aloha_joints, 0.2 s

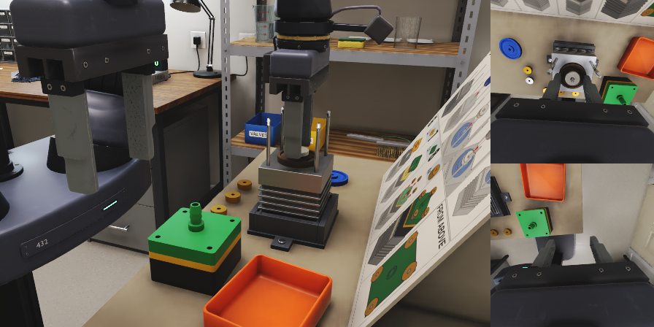R joints -17 18 -5 91 -19 76 12, 450 -190 176, 0 0 -100, 11 -99 0, 65. L joints -46 43 -40 80 7 69 17, 510 76 119, 0 0 -100, 10 -99 0, 40. Torso joints 453. Camera 691 -430 301, -42 83 -37, 89 46 0
[-0.801, 0.748, -0.693, 1.401, 0.116, 1.206, 0.289, 0.37, -0.303, 0.316, -0.087, 1.594, -0.327, 1.325, 0.208, 0.59, 0.453]

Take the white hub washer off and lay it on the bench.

[-0.802, 0.748, -0.693, 1.405, 0.115, 1.199, 0.290, 0.00, -0.303, 0.317, -0.087, 1.594, -0.327, 1.325, 0.208, 0.59, 0.453]
